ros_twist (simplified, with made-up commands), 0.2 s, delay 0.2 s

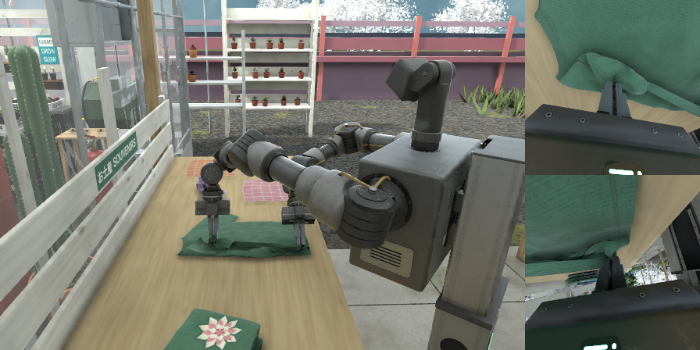R 383 3 842, -53 58 -62, -74 -67 0, 3. L 623 163 850, -19 20 -96, -75 -67 1, 3. Base. Camera -200 906 1486, 59 -72 -36, -77 -64 0

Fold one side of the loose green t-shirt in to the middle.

right_twist: {linear: {x: 0.000, y: 0.002, z: 0.036}, angular: {x: -0.16, y: -0.13, z: 0.00}}
right_gripper: {position: 0.001}
left_twist: {linear: {x: -0.012, y: 0.013, z: 0.071}, angular: {x: -0.11, y: -0.09, z: 0.00}}
left_gripper: {position: 0.002}
cmd_vel: {linear: {x: 0.000, y: 0.000}, angular: {z: 0.00}}
